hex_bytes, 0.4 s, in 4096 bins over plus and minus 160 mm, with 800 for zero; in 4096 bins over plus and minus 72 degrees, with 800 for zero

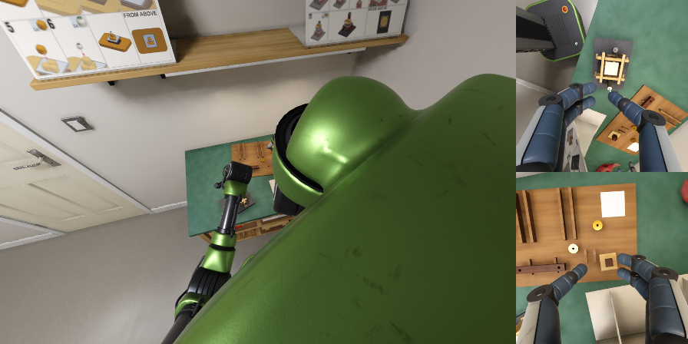R 114 784 664, 0 96 29, 99 -4 16, 42, tips 0 -30 146, 12 30 147, -12 29 147. L -104 719 366, 0 100 -1, -56 1 83, 16, tips 0 17 146, 12 -16 146, -12 -16 147. Base. Head -54 57. Camera 1801, 0 84 54, 100 0 0

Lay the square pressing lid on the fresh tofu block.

6C6896B308456B07CDC3480083D7EE8007E07EE8007E37EE800800800800800800DD5800800800800800800800800800800800800800800
